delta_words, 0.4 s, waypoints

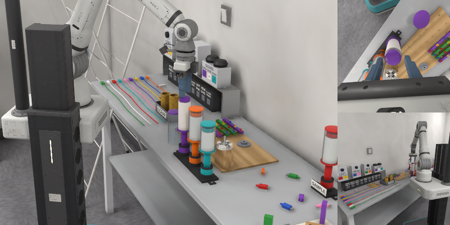R 59 662 1902, 0 100 0, 38 0 92, 48. Base. Camera 919, 0 36 93, 100 0 0

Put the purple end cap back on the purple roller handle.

R up 2 close 33 B500500500
